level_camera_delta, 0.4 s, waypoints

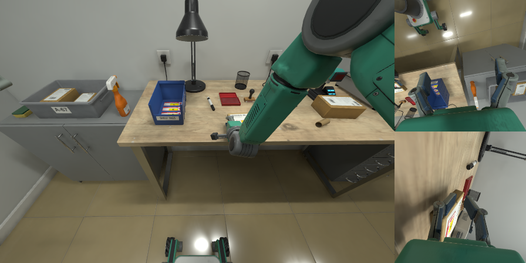R 146 418 479, -1 34 94, 0 -94 34, 19. L -431 125 238, 0 100 0, -100 0 0, 116. Base. Head 0 45. Camera 458, 0 71 70, 100 0 0

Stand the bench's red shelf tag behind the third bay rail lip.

R518471474478500500500 L500500499500500500500 B500500500 E501499
